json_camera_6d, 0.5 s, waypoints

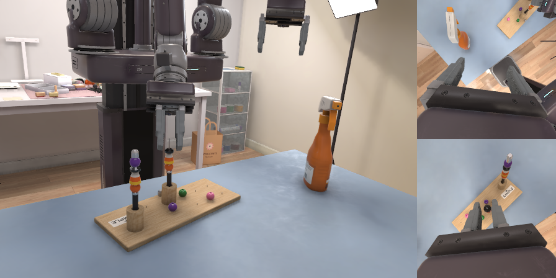R -75 7 610, 3 94 -34, -98 -3 -17, 25. L 186 -235 812, -14 98 -10, -98 -12 18, 94. Base. Camera 330, 6 -95 -30
{"right": {"position": [-0.075, 0.007, 0.610], "rotation": [0.172, -0.339, -0.925, -0.985, -0.028, -0.173], "gripper": 0.025}, "left": {"position": [0.186, -0.235, 0.812], "rotation": [-0.169, -0.126, -0.978, -0.976, -0.118, 0.184], "gripper": 0.094}, "base": [0.000, 0.000, 0.000]}

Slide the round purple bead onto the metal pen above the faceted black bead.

{"right": {"position": [-0.071, -0.009, 0.634], "rotation": [-0.037, -0.325, -0.945, -0.998, -0.037, 0.052], "gripper": 0.025}, "left": {"position": [0.186, -0.236, 0.813], "rotation": [-0.169, -0.127, -0.977, -0.976, -0.117, 0.184], "gripper": 0.094}, "base": [0.000, 0.000, 0.000]}
